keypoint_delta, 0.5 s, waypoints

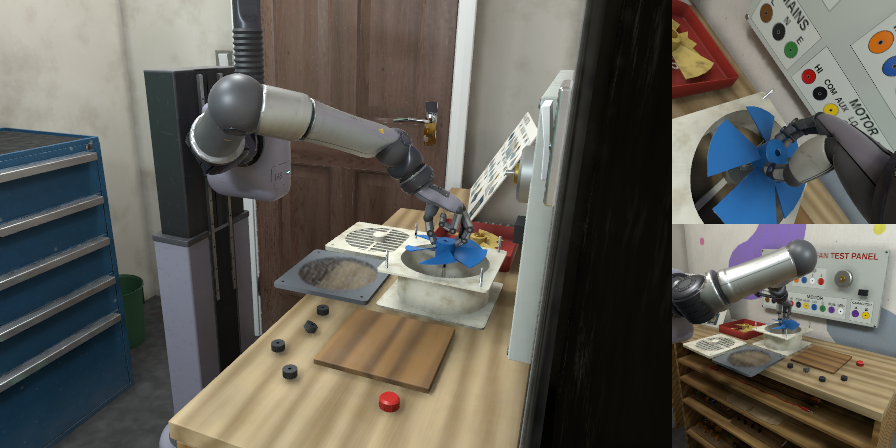R 208 347 916, 5 100 1, 96 -4 -26, 31, tips 12 18 104, 20 61 105, 6 61 105, -9 36 47. Base. Camera 463, 0 33 94, 100 0 0

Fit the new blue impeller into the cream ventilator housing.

R499510500515500496487501504t503519495i499490498m499490497r500500501 B500500500
